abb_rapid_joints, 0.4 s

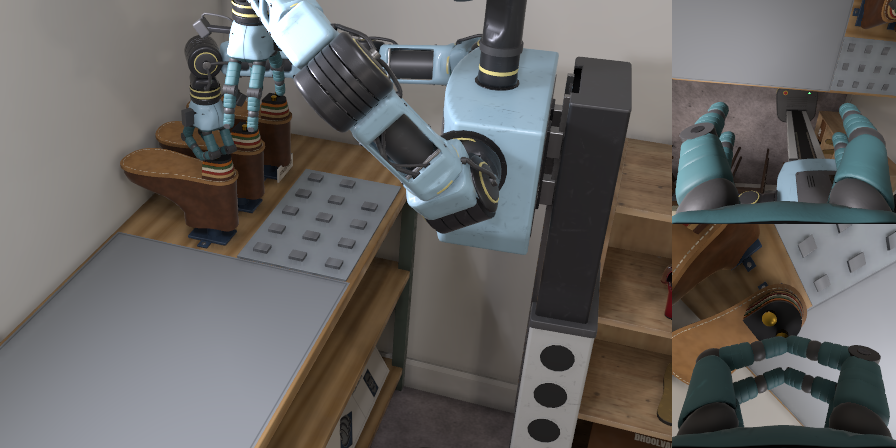R joints 77 17 -66 51 -113 97 64, 616 -162 197, 1 0 -100, -83 56 -1, 0, tips 19 -3 108, 19 8 110, -19 6 109, -19 -6 109. L joints 150 33 -116 94 -42 99 -37, 402 140 485, 0 0 -100, 0 -100 0, 112, tips 19 66 131, 19 -66 131, -19 -66 131, -19 66 131. Torso joints 714. Base. Camera -43 1357 1088, 21 -82 -54, -97 -26 2
T_ROB_R: MoveAbsJ [77.3,16.7,-65.5,50.6,-113.0,97.2,64.0], vmax, fine, tool0;
T_ROB_R: g_MoveTo 0.0;
T_ROB_R: Set_thumb [18.7,-3.5,108.0];
T_ROB_R: Set_index [18.6,7.7,109.5];
T_ROB_R: Set_middle [-18.6,5.7,108.9];
T_ROB_R: Set_ring [-18.6,-5.5,109.0];
T_ROB_L: MoveAbsJ [149.5,33.1,-116.0,93.8,-42.2,98.7,-37.2], vmax, fine, tool0;
T_ROB_L: g_MoveTo 111.7;
T_ROB_L: Set_thumb [18.6,66.1,131.0];
T_ROB_L: Set_index [18.6,-66.1,131.0];
T_ROB_L: Set_middle [-18.6,-66.1,131.0];
T_ROB_L: Set_ring [-18.6,66.1,131.0];
Set_torso [714.1];
Set_base [0.0,0.0,0.0];

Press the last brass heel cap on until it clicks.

T_ROB_R: MoveAbsJ [76.1,15.5,-66.2,47.6,-113.5,94.8,62.5], vmax, fine, tool0;
T_ROB_R: g_MoveTo 0.1;
T_ROB_R: Set_thumb [18.7,-2.3,107.5];
T_ROB_R: Set_index [18.6,2.6,106.3];
T_ROB_R: Set_middle [-18.6,1.6,105.9];
T_ROB_R: Set_ring [-18.6,-0.5,106.0];
T_ROB_L: MoveAbsJ [149.0,32.7,-116.2,93.1,-42.3,98.7,-37.6], vmax, fine, tool0;
Set_base [-0.1,0.2,0.0];
